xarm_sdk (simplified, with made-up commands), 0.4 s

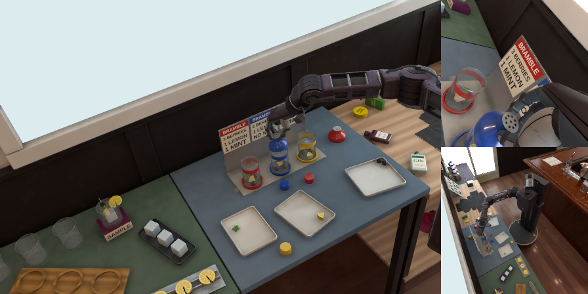R 640 -75 144, 0 0 -100, 94 35 0, 11, tips 19 31 102, 23 63 106, 3 46 102, -8 36 47, -18 35 43. Base. Camera -58 633 966, 63 -44 -64, -66 -74 -14
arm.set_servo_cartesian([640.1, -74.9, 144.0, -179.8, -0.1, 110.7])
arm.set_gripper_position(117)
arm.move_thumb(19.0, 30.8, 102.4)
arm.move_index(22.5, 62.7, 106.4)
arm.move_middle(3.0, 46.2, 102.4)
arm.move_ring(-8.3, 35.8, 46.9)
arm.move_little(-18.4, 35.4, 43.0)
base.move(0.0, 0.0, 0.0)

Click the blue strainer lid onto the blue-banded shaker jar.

arm.set_servo_cartesian([639.7, -76.3, 141.2, -181.4, -0.3, 110.7])
arm.set_gripper_position(0)
arm.move_thumb(6.0, 51.8, 92.4)
arm.move_index(17.0, 30.6, 93.4)
arm.move_middle(5.3, 43.7, 101.2)
arm.move_ring(-8.3, 36.8, 45.9)
arm.move_little(-18.3, 35.4, 42.0)
base.move(0.1, 0.2, 0.0)
